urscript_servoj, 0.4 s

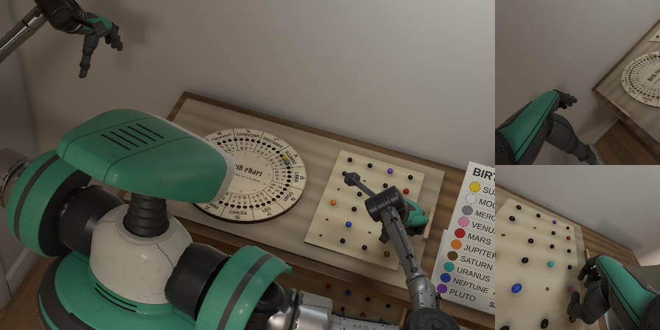R joints 84 70 -80 112 50 -68 65, 559 -300 36, 1 1 -100, 96 -27 0, 13, tips 17 27 106, 17 66 108, 7 44 74, -10 40 66, -21 39 60. L joints 100 93 -53 116 91 -88 23, 431 397 286, 0 1 -100, -100 0 0, 96, tips 15 12 123, 21 -106 124, 4 -106 125, -13 -107 122, -28 -104 102. Torso joints 191. Base. Camera -614 -561 1414, 61 33 -72, 53 -85 5
servoj([1.4684, 1.2175, -1.3907, 1.9531, 0.8666, -1.1854, 1.1354]) # right
rq_move(221) # right
set_thumb([0.017, 0.027, 0.106]) # right
set_index([0.017, 0.066, 0.108]) # right
set_middle([0.007, 0.044, 0.074]) # right
set_ring([-0.010, 0.040, 0.066]) # right
set_little([-0.021, 0.039, 0.060]) # right
servoj([1.7501, 1.6310, -0.9301, 2.0268, 1.5925, -1.5402, 0.4029]) # left
rq_move(0) # left
set_thumb([0.015, 0.012, 0.123]) # left
set_index([0.021, -0.106, 0.124]) # left
set_middle([0.004, -0.106, 0.125]) # left
set_ring([-0.013, -0.107, 0.122]) # left
set_little([-0.028, -0.104, 0.102]) # left
set_torso([0.191])
set_base([0.000, 0.000, 0.0000])

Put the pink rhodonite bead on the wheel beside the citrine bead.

servoj([1.4556, 1.2149, -1.3964, 1.9524, 0.8507, -1.1766, 1.1473]) # right
set_thumb([0.017, 0.028, 0.106]) # right
set_base([0.000, 0.000, -0.0002])
